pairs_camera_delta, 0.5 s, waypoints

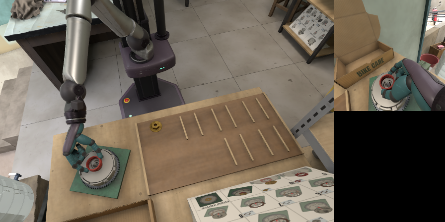R -243 167 628, 60 74 30, -64 67 -37, 28, tips 15 17 124, 15 74 125, 6 44 65, -10 41 58, -22 41 53. Camera 689, -6 -53 -84

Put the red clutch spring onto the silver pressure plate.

position x=+1 y=+6 z=+11 rotation rx=+0.7 ry=-0.3 rz=+0.1 grip=-15 thumb thumb_x=+0 thumb_y=+8 thumb_z=-1 index index_x=+0 index_y=-7 index_z=-1 middle middle_x=+0 middle_y=+0 middle_z=+0 ring ring_x=+0 ring_y=+0 ring_z=+0 little little_x=+0 little_y=+0 little_z=+0
